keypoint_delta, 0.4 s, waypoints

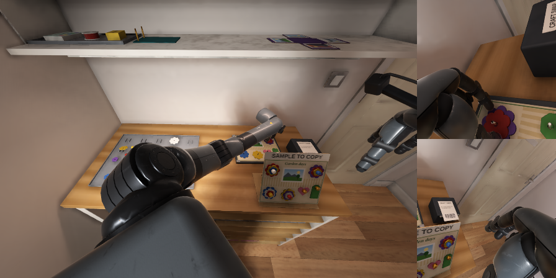R 360 234 197, 0 100 0, 81 0 59, 96, tips 17 -13 122, 29 106 123, 6 107 125, -18 107 121. L 371 588 610, 3 100 -3, -73 1 -68, 19, tips 17 -22 124, 26 -70 125, 6 -44 75, -13 -40 66. Base. Head 54 44. Camera 624, 0 70 71, 100 0 0

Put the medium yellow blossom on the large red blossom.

R500500500 L463478500502499499493500496t500499500i500500500m500500499r500499500 B500500500
